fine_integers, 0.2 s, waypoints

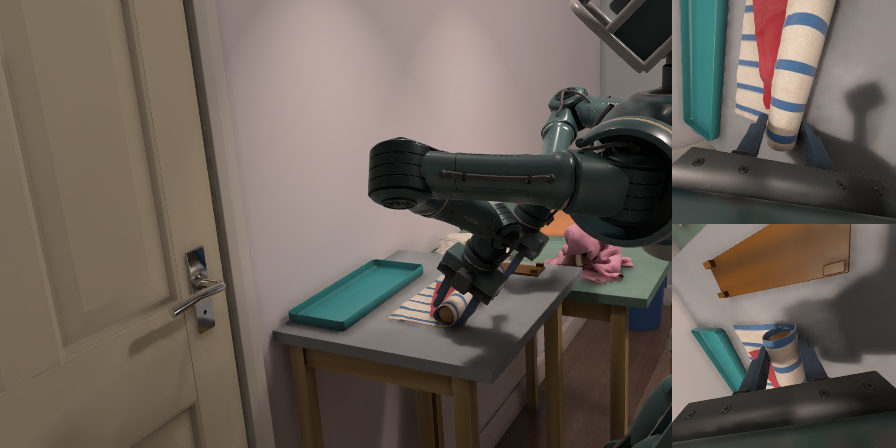R 385 -100 32, 52 10 -85, -85 -1 -52, 39. L 384 112 30, 52 -11 -85, -85 1 -53, 46. Base. Camera -193 1271 570, 56 -79 -27, -83 -55 -10
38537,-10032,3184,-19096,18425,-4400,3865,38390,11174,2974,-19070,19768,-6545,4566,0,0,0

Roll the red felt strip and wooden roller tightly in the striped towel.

38496,-10038,3096,-19185,18598,-4183,2740,38374,11206,2949,-19232,19916,-6294,2878,-35,36,-1
